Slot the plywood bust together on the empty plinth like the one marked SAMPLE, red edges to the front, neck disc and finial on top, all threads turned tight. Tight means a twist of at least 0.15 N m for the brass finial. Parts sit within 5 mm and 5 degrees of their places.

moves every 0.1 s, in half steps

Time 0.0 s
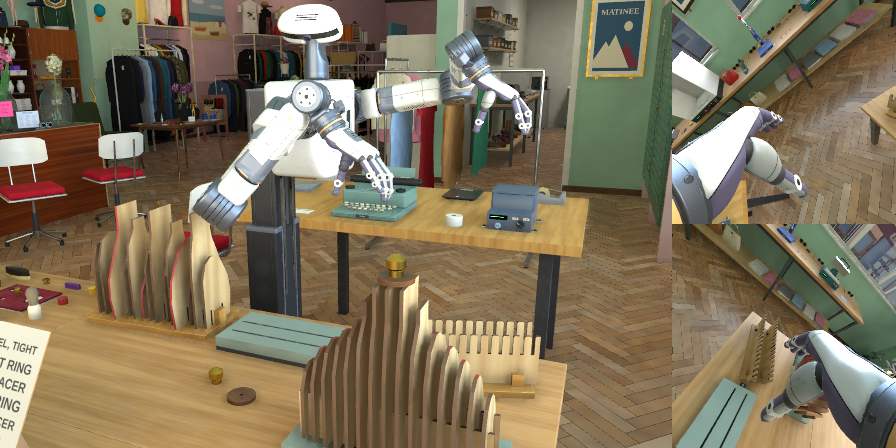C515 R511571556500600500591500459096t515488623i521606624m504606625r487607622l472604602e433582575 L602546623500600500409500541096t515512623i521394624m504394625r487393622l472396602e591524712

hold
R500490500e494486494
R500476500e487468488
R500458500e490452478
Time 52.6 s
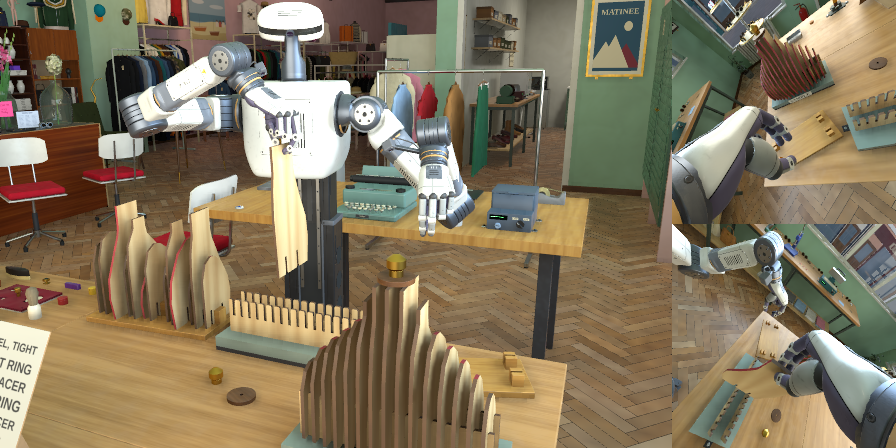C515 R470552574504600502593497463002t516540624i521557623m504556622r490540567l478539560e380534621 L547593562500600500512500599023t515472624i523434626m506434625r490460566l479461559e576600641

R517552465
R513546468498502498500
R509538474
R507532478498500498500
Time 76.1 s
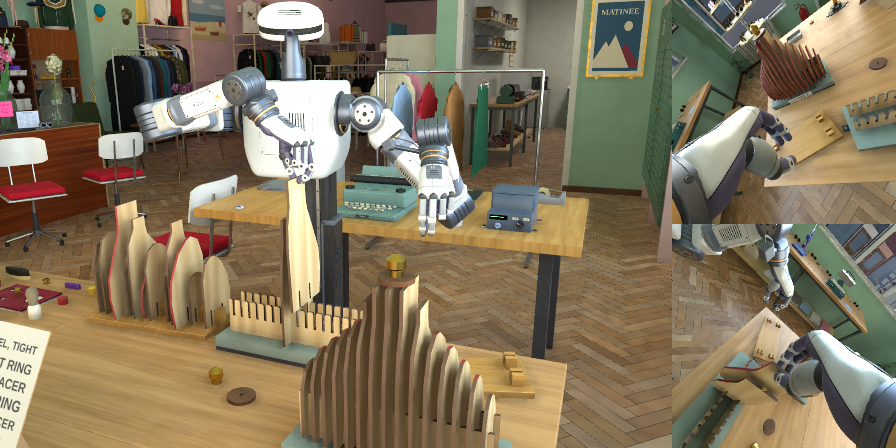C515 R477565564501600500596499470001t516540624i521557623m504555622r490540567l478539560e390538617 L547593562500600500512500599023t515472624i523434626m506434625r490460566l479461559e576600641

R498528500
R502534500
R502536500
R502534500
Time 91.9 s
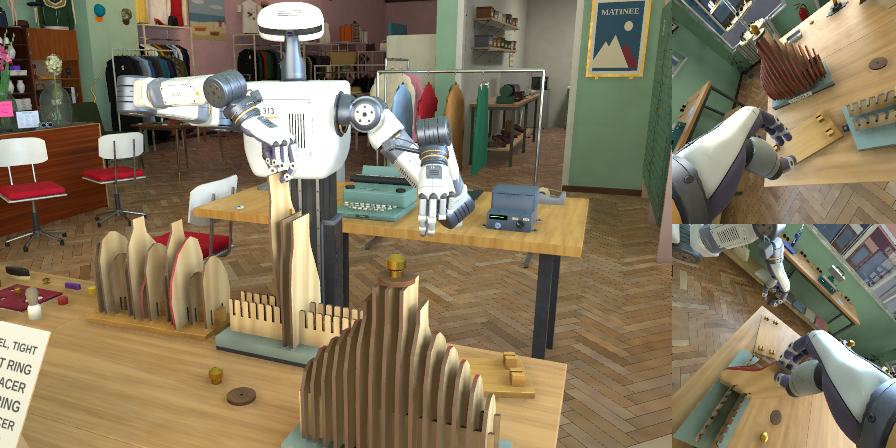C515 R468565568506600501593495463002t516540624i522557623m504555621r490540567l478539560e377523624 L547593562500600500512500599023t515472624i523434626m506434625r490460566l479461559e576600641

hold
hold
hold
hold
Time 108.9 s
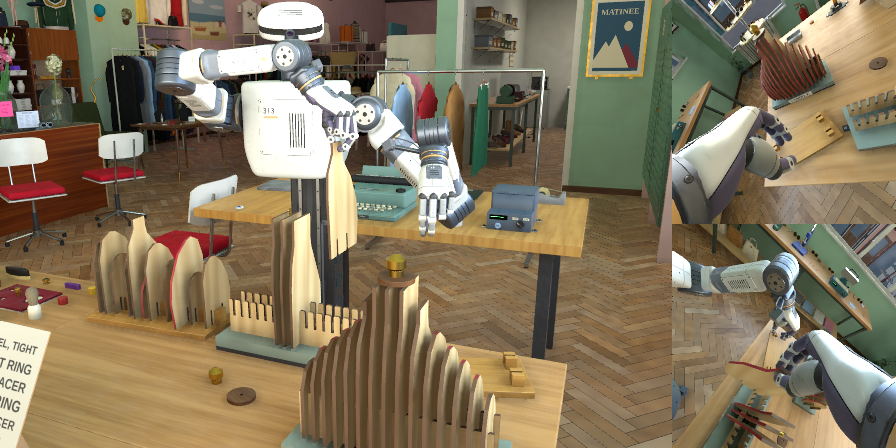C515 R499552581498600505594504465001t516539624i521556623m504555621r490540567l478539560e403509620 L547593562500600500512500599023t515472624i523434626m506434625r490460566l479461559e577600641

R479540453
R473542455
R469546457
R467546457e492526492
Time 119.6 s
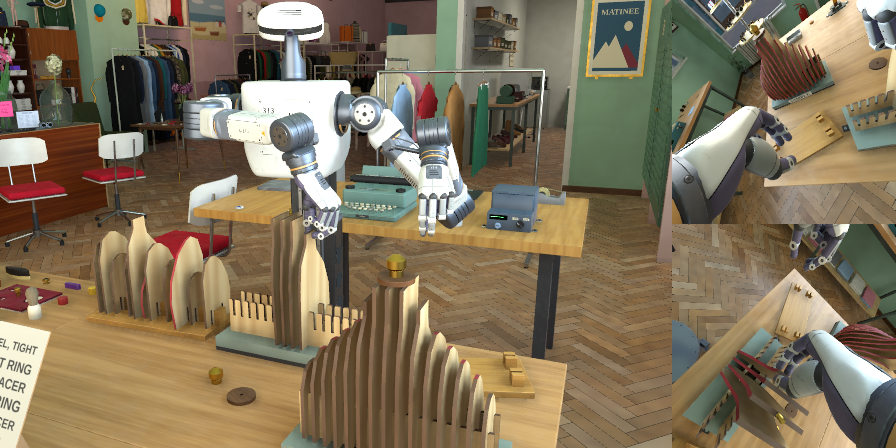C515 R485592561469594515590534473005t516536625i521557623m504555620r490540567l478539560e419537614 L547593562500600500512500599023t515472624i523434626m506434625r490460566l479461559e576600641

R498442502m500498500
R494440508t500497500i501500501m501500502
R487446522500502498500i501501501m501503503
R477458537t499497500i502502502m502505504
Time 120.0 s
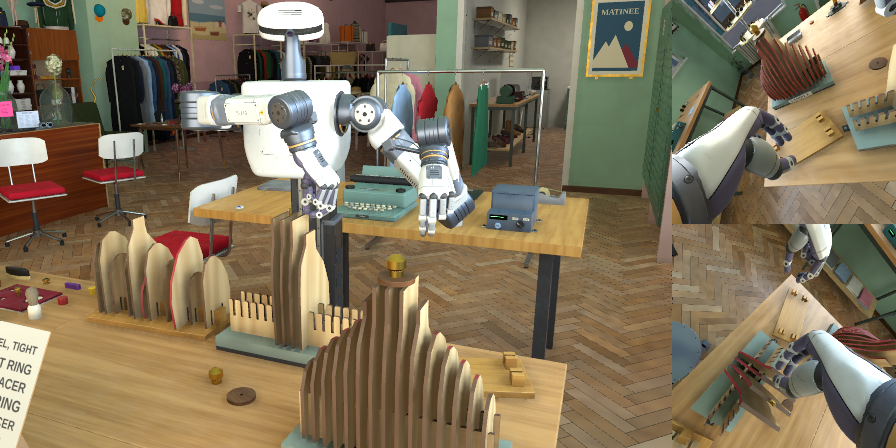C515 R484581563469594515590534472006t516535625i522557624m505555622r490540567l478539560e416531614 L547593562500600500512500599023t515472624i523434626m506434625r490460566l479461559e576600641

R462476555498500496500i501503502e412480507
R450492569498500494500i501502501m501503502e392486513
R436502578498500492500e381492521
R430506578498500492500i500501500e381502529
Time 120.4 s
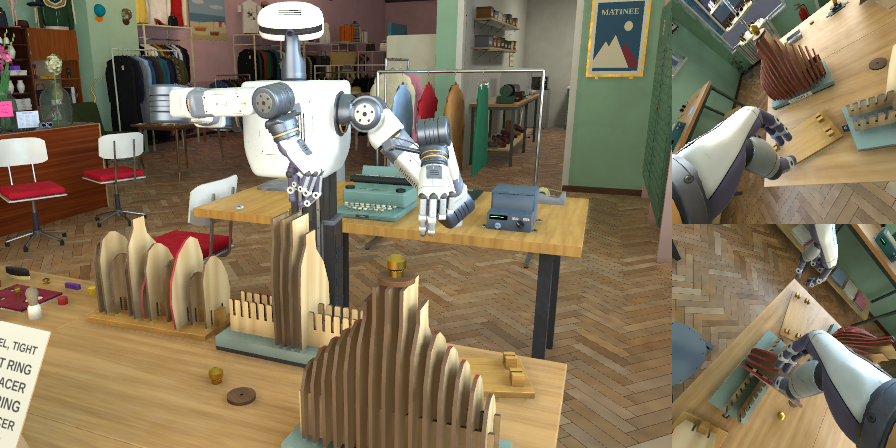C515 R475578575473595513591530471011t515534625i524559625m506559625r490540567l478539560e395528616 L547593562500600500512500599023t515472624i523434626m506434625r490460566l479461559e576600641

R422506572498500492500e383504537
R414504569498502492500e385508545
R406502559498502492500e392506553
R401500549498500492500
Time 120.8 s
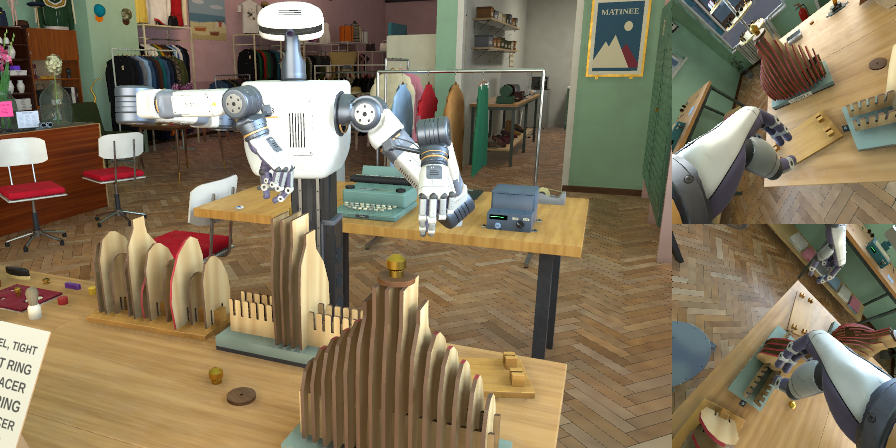C515 R458579589478597510592524470011t515534625i523560625m506560625r490540567l478539560e372529625 L547593562500600500512500599023t515472624i523434626m506434625r490460566l479461559e576600641

R397498541498500492500
R395496535500500492500
R393496531500500494500e412514581
R391496529498500494500e420512586
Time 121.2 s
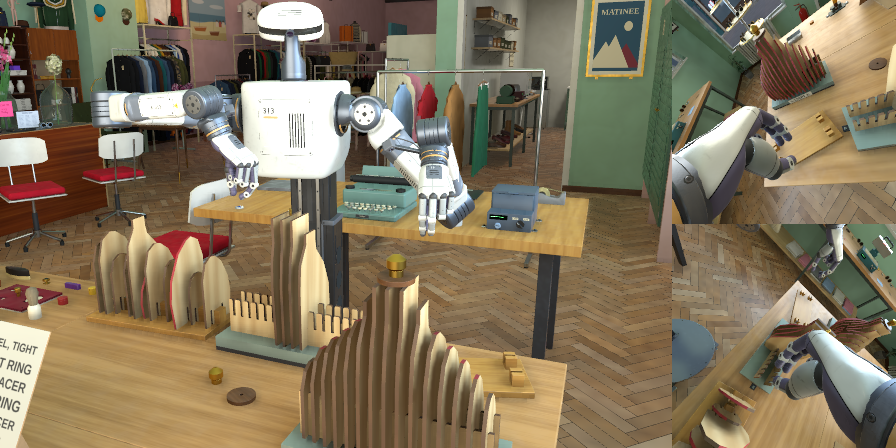C515 R437578596484598508594518470011t515534625i523560625m506560625r490540567l478539560e352532640 L547593562500600500512500599023t515472624i523434626m506434625r490460566l479461559e576600641

R391494529498502494500e427510592
R393494531498502494500
R393496531498500494500
R393502533498500494500
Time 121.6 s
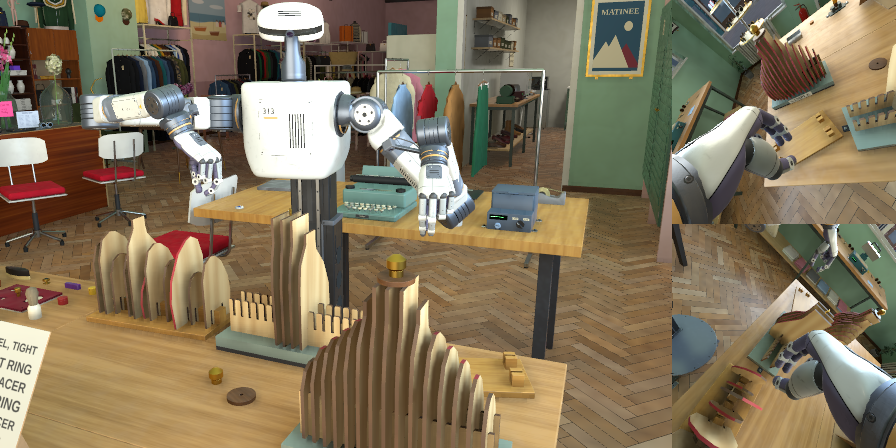C515 R416577603489599506594513468011t515534625i523560625m506560625r490540567l478539560e338536660 L547593562500600500512500599023t515472624i523434626m506434625r490460566l479461559e577600641

R393504533498500492500
R393506535496500492500e465512605
R395510537496500494500e471508605
R399514541498502494500e481506599
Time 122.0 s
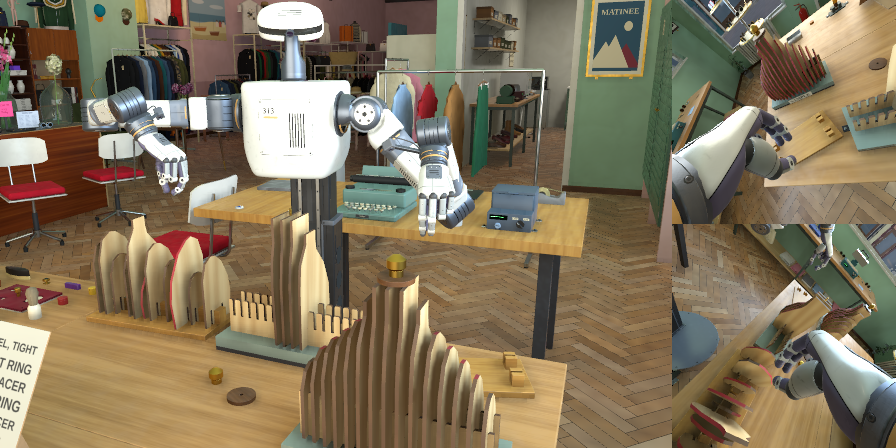C515 R394578610494600503595507468011t515534625i523560625m506560625r490540567l478539560e331539681 L547593562500600500512500599023t515472624i523434626m506434625r490460566l479461559e576600641

R403518541498502494500
R411522537498500494500
R427530530498500494500
R447534522
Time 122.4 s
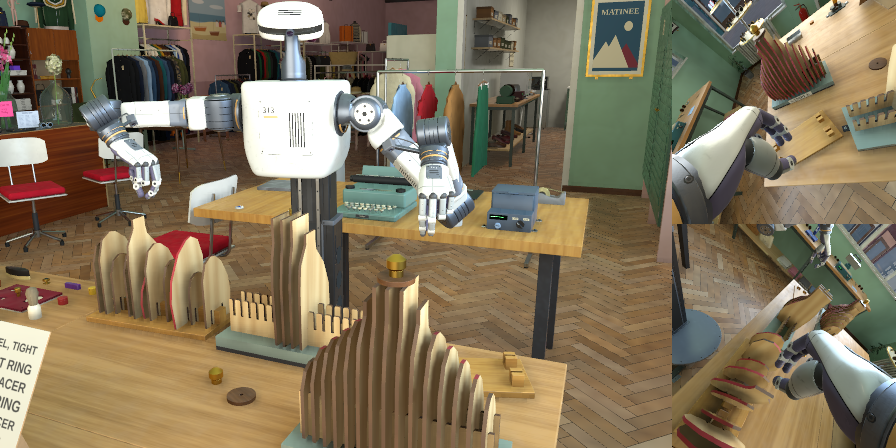C515 R377583617499600501595501467011t515534625i523560625m506560625r490540567l478539560e329540698 L547593562500600500512500599023t515472624i523434626m506434625r490460566l479461559e576600641

R468532513
R484526506500500500500
hold
hold
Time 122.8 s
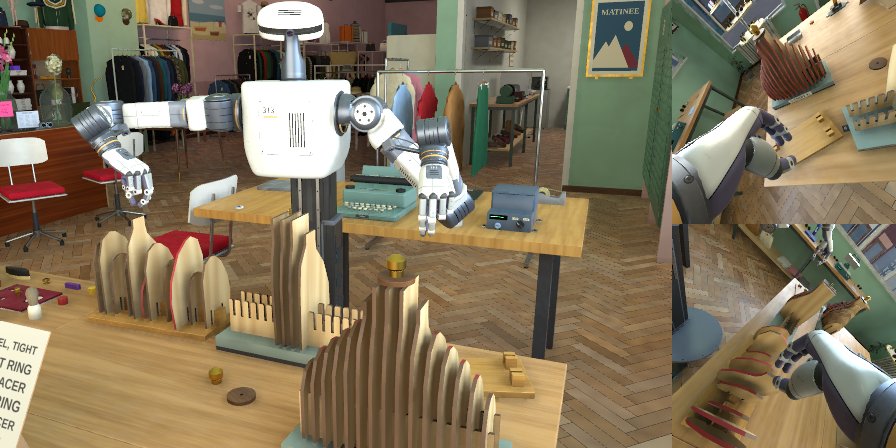C515 R372588619500600501594501467011t515534625i523560625m506560625r490540567l478539560e329541702 L547593562500600500512500599023t515472624i523434626m506434625r490460566l479461559e576600641

R500500500
hold
hold
R502520500t500497500i500503500m500504500
R502538498498500498500
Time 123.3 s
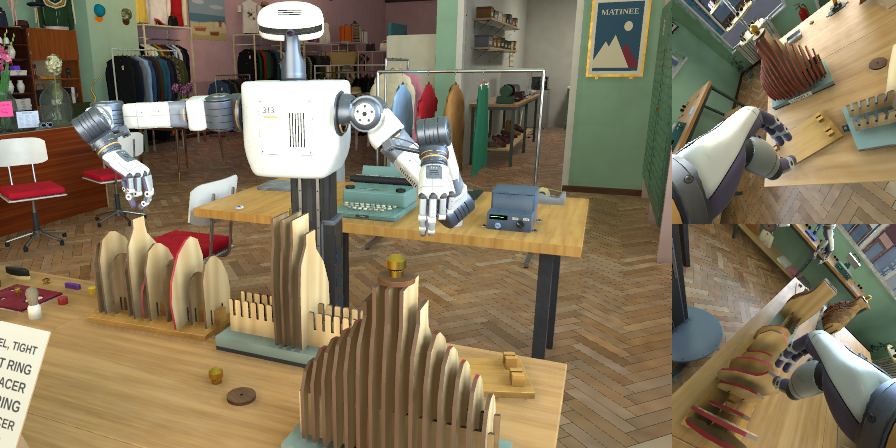C515 R372591619500600501594501467014t515532625i523561625m506562625r490540567l478539560e329541702 L547593562500600500512500599023t515472624i523434626m506434625r490460566l479461559e576600641

R502548498m500503500
R500544500
R500540500
R500534500
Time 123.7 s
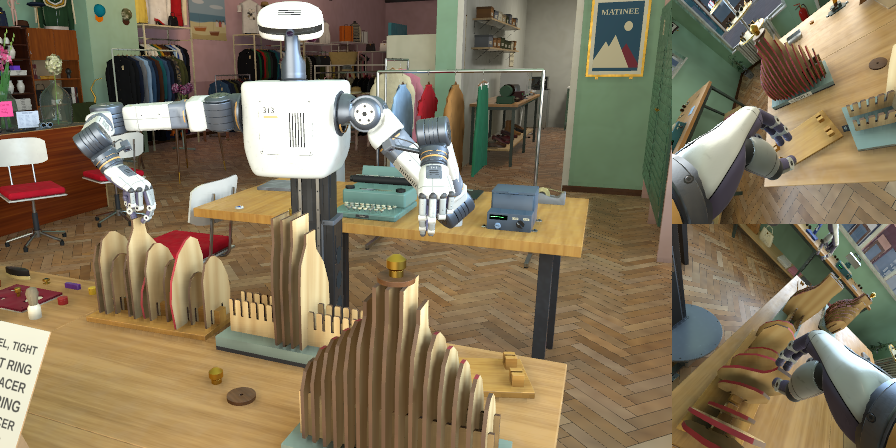C515 R372599619500600500595500467017t515531625i523563625m506563625r490540567l478539560e329543702 L547593562500600500512500599023t515472624i523434626m506434625r490460566l479461559e576600641

R500522500
hold
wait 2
Rt501508499i498495499m499495498
hold
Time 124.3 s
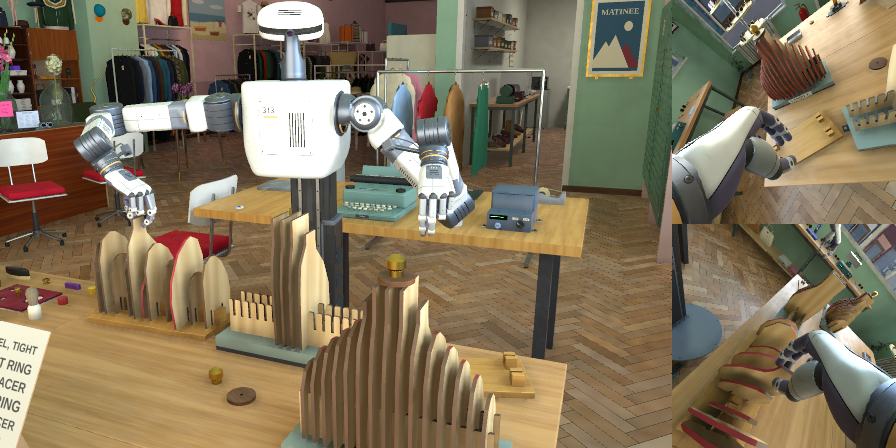C515 R372601619500600500594500467015t515532625i523562625m506562625r490540567l478539560e329544702 L547593562500600500512500599023t515472624i523434626m506434625r490460566l479461559e576600641

Rt501508499i498495499m499495498
Rt501508498i499495498m499495497
Rt501508498i500495498m499495497
Rt501509497i500495498m499495497
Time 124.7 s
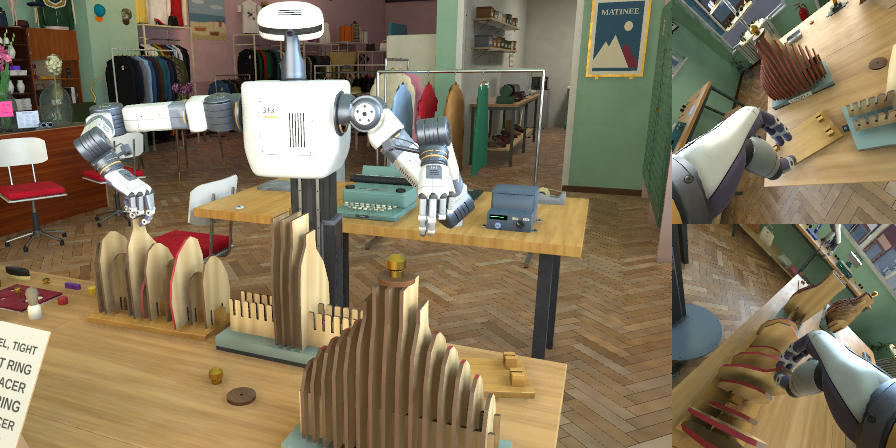C515 R372601619500600500594500467003t516539624i521557624m504557622r490540567l478539560e329544702 L547593562500600500512500599023t515472624i523434626m506434625r490460566l479461559e576600641

Rt500510496i500495498m500495497
Rt500511496
hold
hold
R502496500
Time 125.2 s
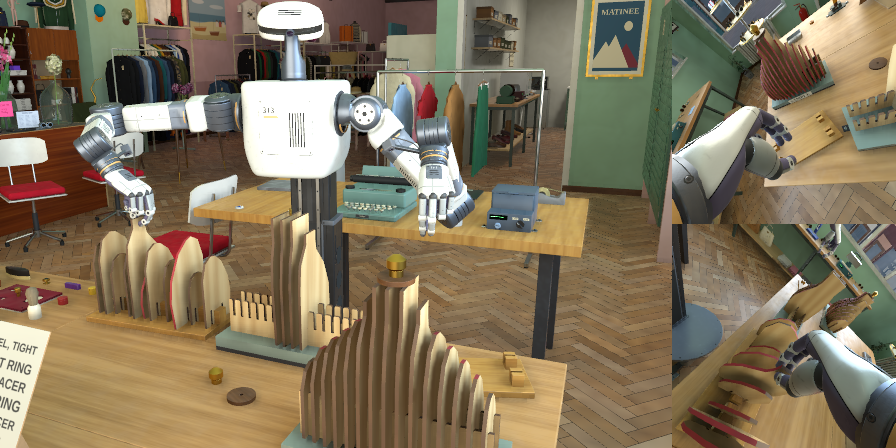C515 R372601619500600500594500467002t516540623i522557624m504556622r490540567l478539560e329544702 L547593562500600500512500599023t515472624i523434626m506434625r490460566l479461559e576600641

R502492500
R500482500
R500472500
R500458500
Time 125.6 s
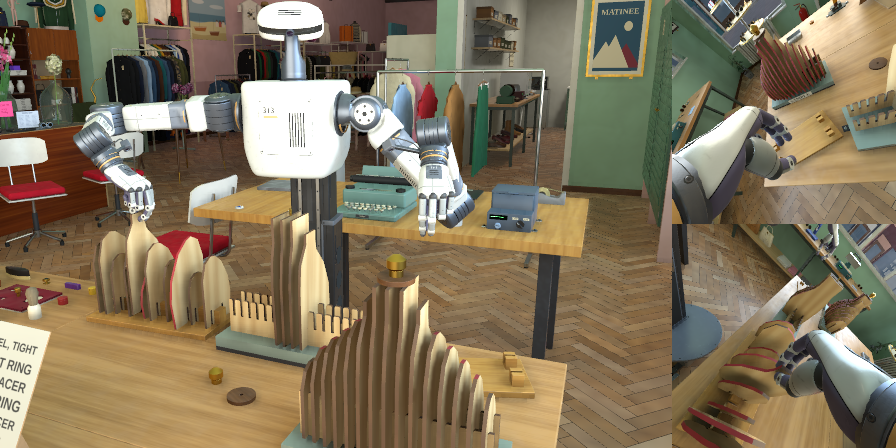C515 R372597619500600500594500467002t516540623i522557624m504556622r490540567l478539560e329543702 L547593562500600500512500599023t515472624i523434626m506434625r490460566l479461559e576600641

R500446498
R500432496
R498424494
R498416494e498480486
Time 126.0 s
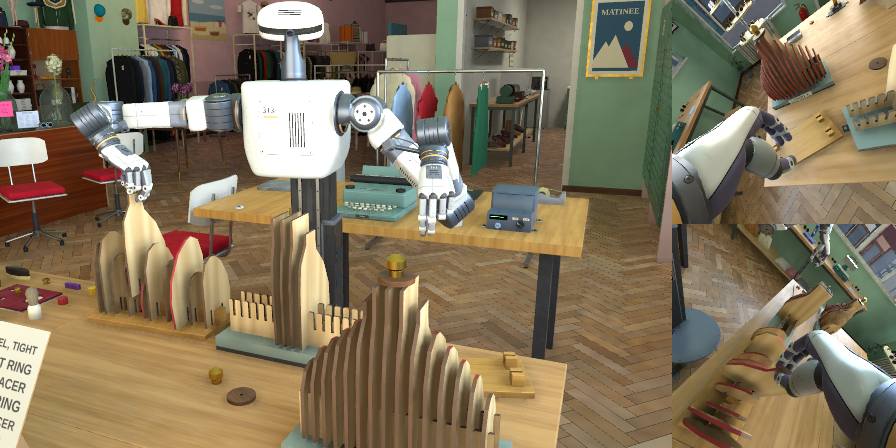C515 R372583618500600499594500467002t516540623i522557624m504556621r490540567l478539560e329541702 L547593562500600500512500599023t515472624i523434626m506434625r490460566l479461559e576600641

R498410492
R498406490
R500404486
R504406484
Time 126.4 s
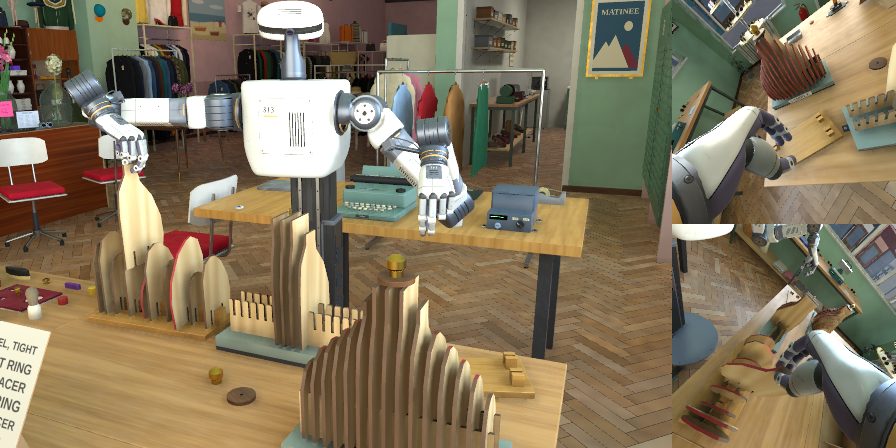C515 R372564616500600499594499467002t516540623i522557624m504556621r490540567l478539560e329538697 L547593562500600500512500599023t515472624i523434626m506434625r490460566l479461559e576599642

R508410484
R513416482e505472458
R519424479502500500500e507470454
R529434475e509472450
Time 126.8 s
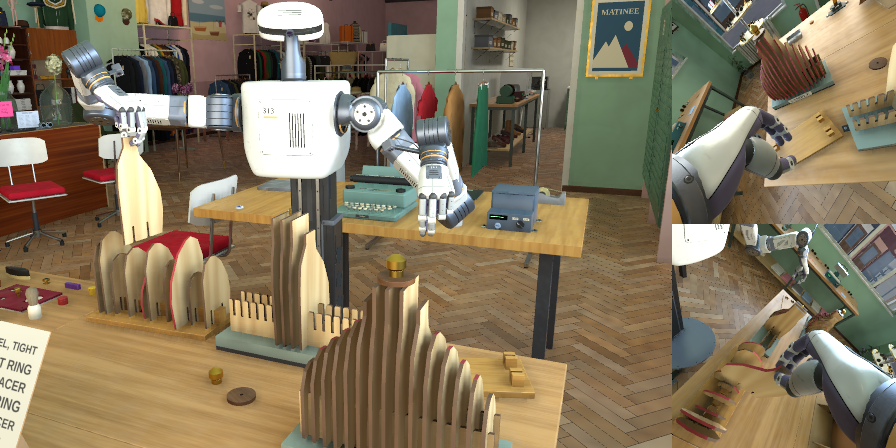C515 R375548612500600500594500467002t516540623i522557624m504556621r490540567l478539560e330533689 L547593562500600500512500599023t515472624i523434626m506434625r490460566l479461559e576600641

R539446473e510476448
R553460468e512476448
R563472466
R575484466500500498500
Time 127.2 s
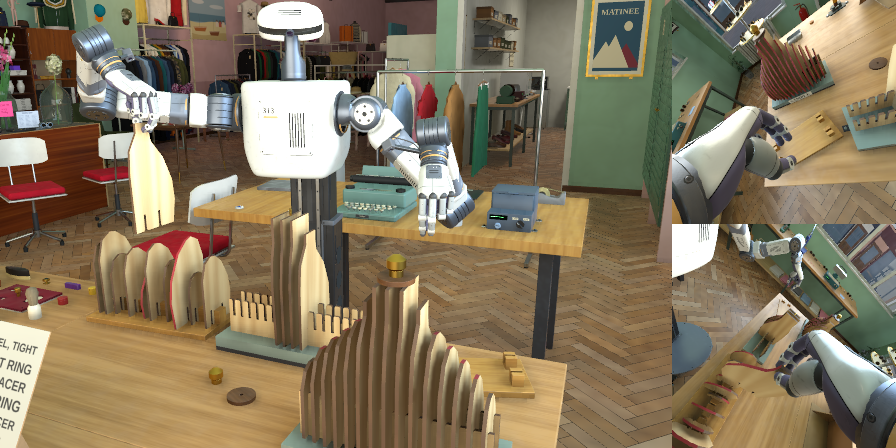C515 R386540606500600501594500467002t516540623i522557624m504556621r490540567l478539560e332528678 L547593562500600500512500599023t515472624i523434626m506434625r490460566l479461559e576600641

R585492464
R595500463502500498500
R599506463502500496500e526484439
R605512465500500496500
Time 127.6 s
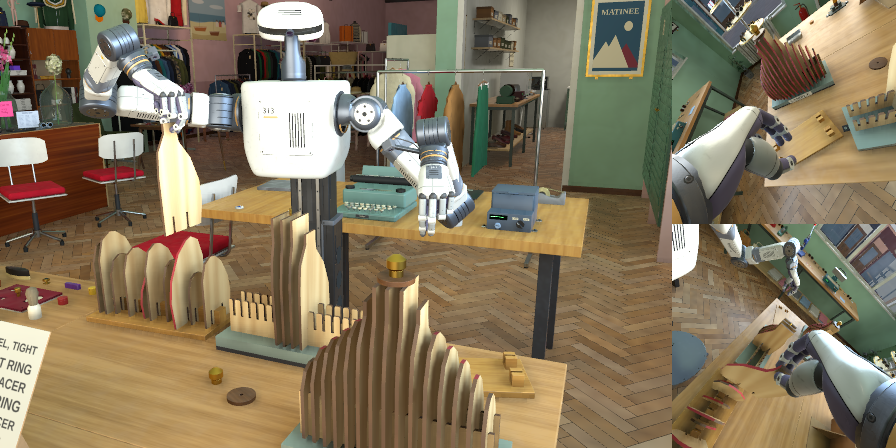C515 R405541598502600502595498467002t516540623i522557624m504556621r490540567l478539560e337525665 L547593562500600500512500599023t515472624i523434626m506434625r490460566l479461559e576600641

R605514469498500496500
R605518471498500496500
R601522471e538496439
R599526471500502494500e540494443
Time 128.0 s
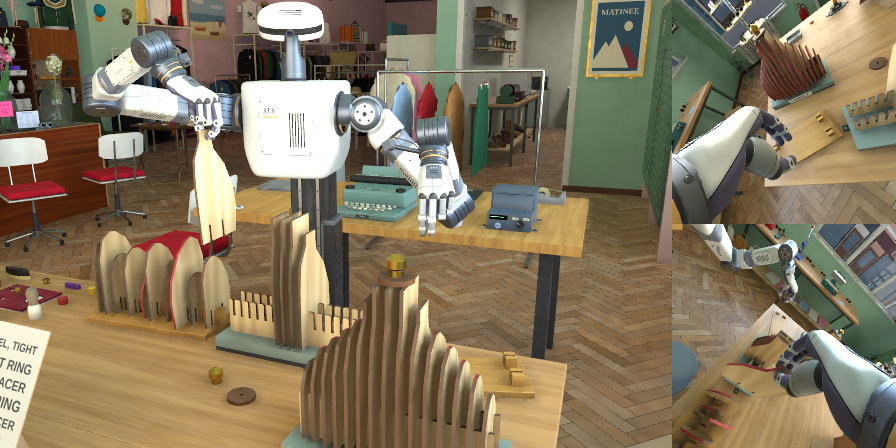C515 R426545592504600501594497467002t516540623i522557624m504556621r490540567l478539560e344524652 L547593562500600500512500599023t515472624i523434626m506434625r490460566l479461559e576600641

R593528471e540496447
R587532469498500494500e539508449
R577536470498500494500e541510451
R567542468498500494500
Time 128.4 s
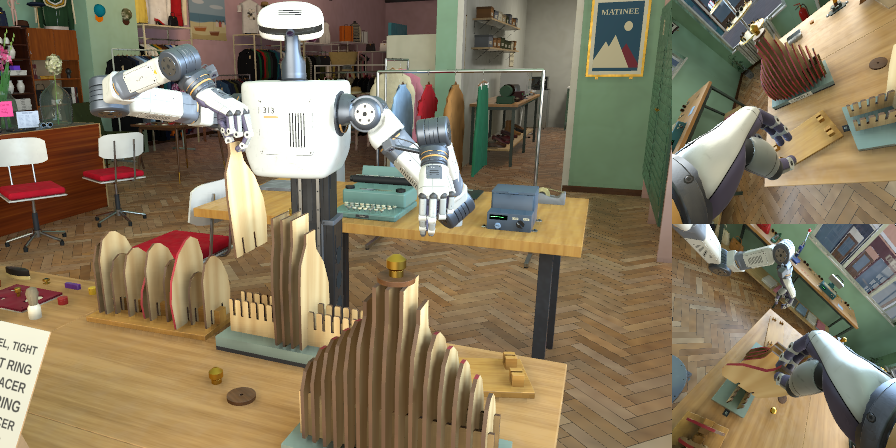C515 R443552586508600501594493467002t516540623i522557624m504556621r490540567l478539560e353524641 L547593562500600500512500599023t515472624i523434626m506434625r490460566l479461559e576599641

R559544468498500494500
R551546467
R543548467498500496500
R537550467498500494500
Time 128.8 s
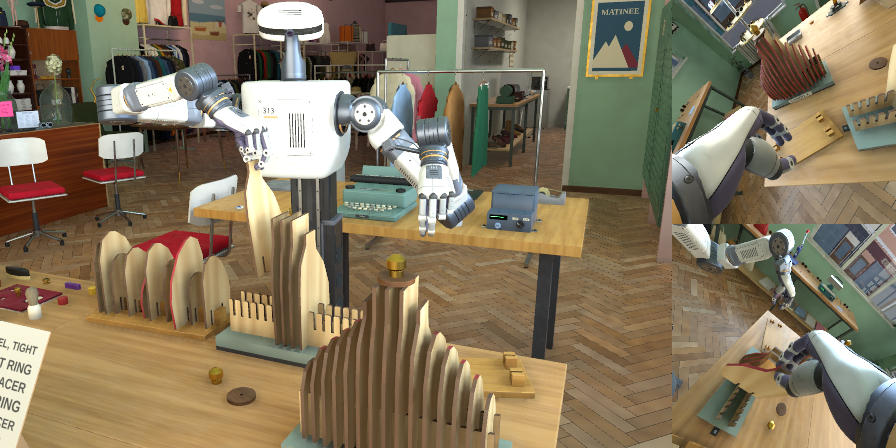C515 R454561579511599500594490467002t516540623i522557624m504556621r490540567l478539560e360529634 L547593562500600500512500599023t515472624i523434626m506434625r490460566l479461559e576600641

R533548467e521526479
R527544469498502496500e521520481
R521540473498502496500e518520485
R515532482
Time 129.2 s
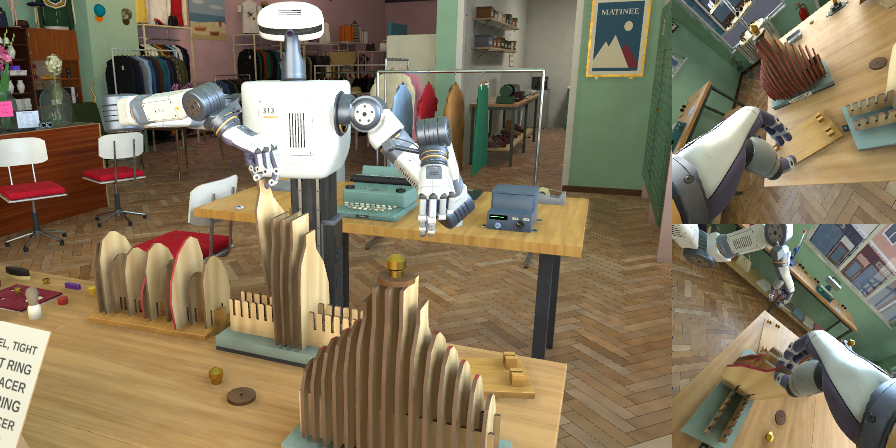C515 R459570573514599499593487467002t516540623i522557624m504556621r490540567l478539560e365534630 L547593562500600500512500599023t515472624i523434626m506434625r490460566l479461559e576600641

R512524486498500498500
R508514490
R504508494
hold
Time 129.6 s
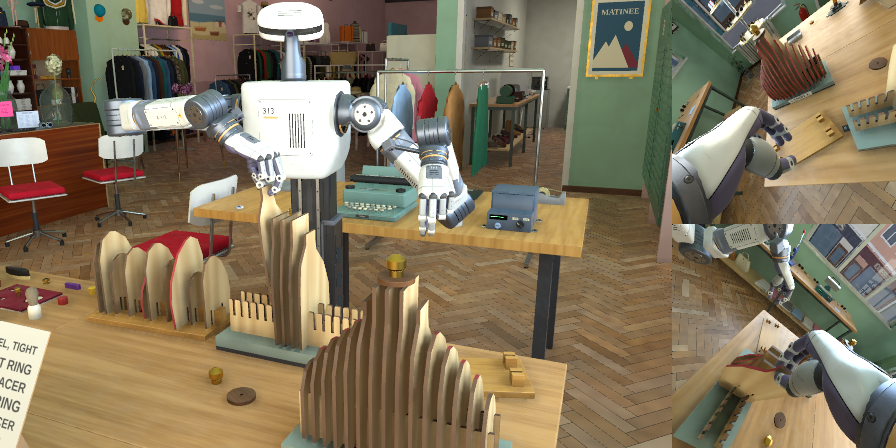C515 R460573571514599499593486467002t516540623i522557624m504556621r490540567l478539560e367536628 L547593562500600500512500599023t515472624i523434626m506434625r490460566l479461559e577600641

R500500500
hold
hold
hold
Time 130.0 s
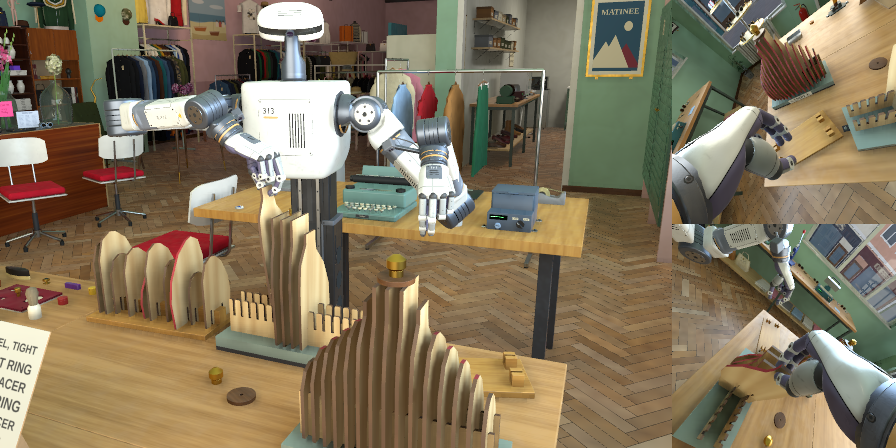C515 R460573571514599499593486467002t516540623i522557624m504556621r490540567l478539560e367536628 L547593562500600500512500599023t515472624i523434626m506434625r490460566l479461559e577600641

hold
hold
hold
R500500500
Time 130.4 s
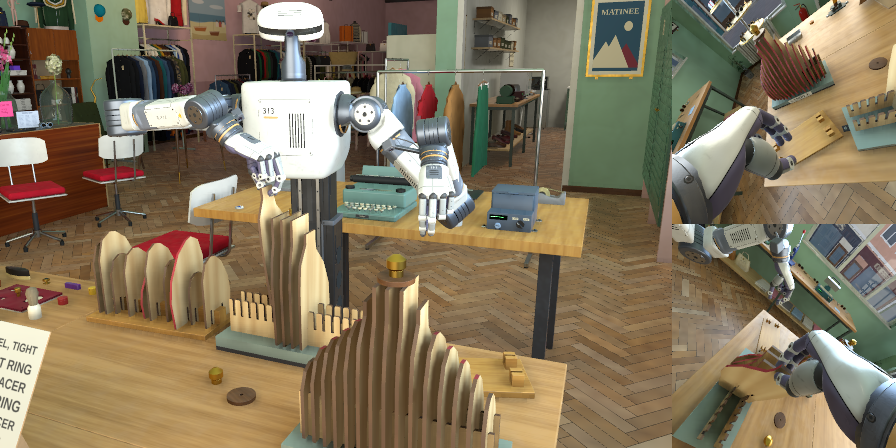C515 R460573571514599499593486467002t516540623i522557624m504556621r490540567l478539560e367536628 L547593562500600500512500599023t515472624i523434626m506434625r490460566l479461559e577600641

hold
R500502500502498502500
R502504498502498506500
R502504498502498508500
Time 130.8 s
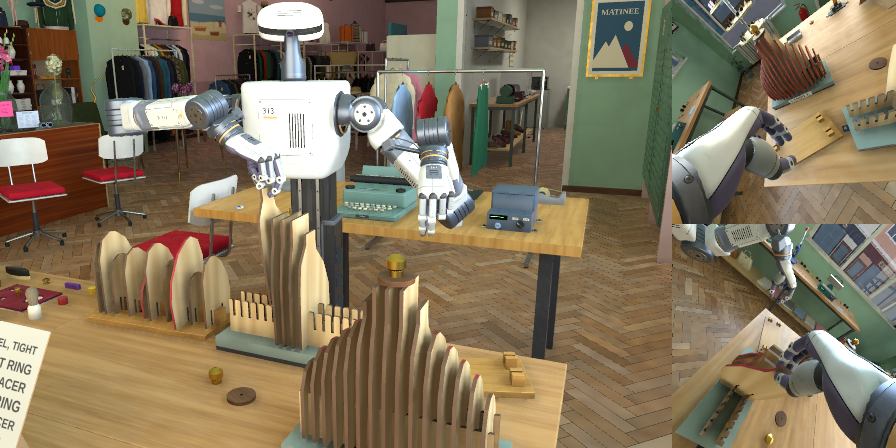C515 R460574571512599500594489468002t516540623i522557624m504556621r490540567l478539560e367536628 L547593562500600500512500599023t515472624i523434626m506434625r490460566l479461559e577600641

R502504498502500508500
R502504498502500506500
R502502498502500506500
hold
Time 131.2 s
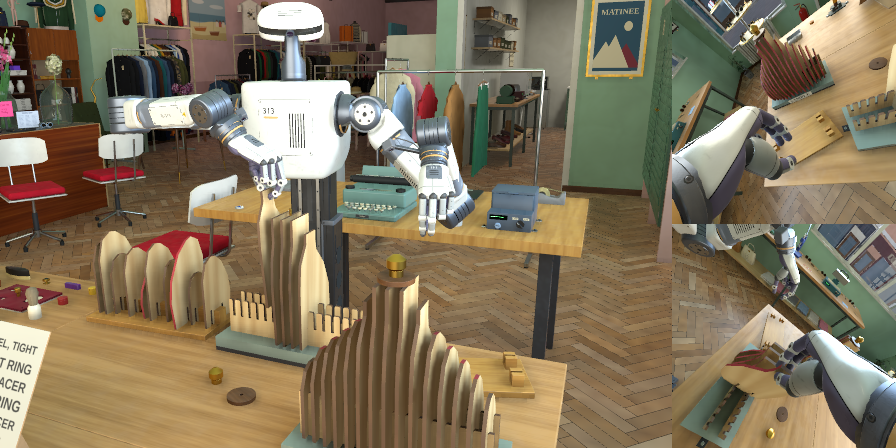C515 R461575571507600501594494468002t516540623i522557624m504556621r490540567l478539560e370535626 L547593562500600500512500599023t515472624i523434626m506434625r490460566l479461559e577600641

R500500500
R500502500500498502500
hold
hold
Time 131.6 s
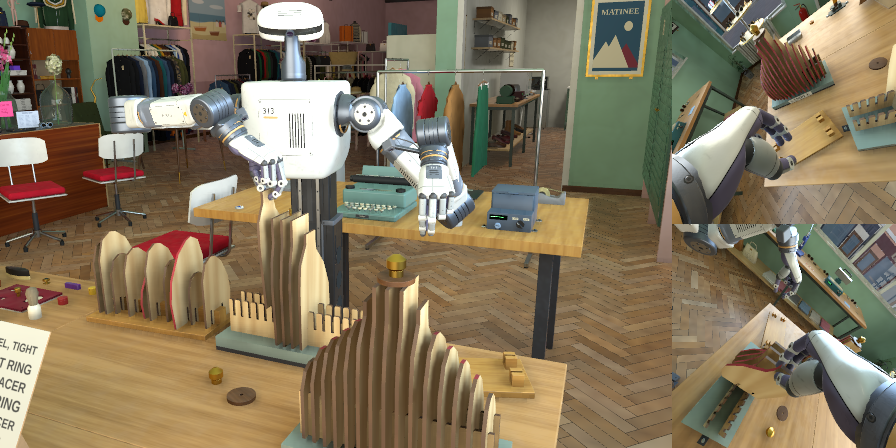C515 R460575571506600502595495469002t516540623i522557624m504556621r490540567l478539560e370535626 L547593562500600500512500599023t515472624i523434626m506434625r490460566l479461559e577600641

hold
hold
hold
hold
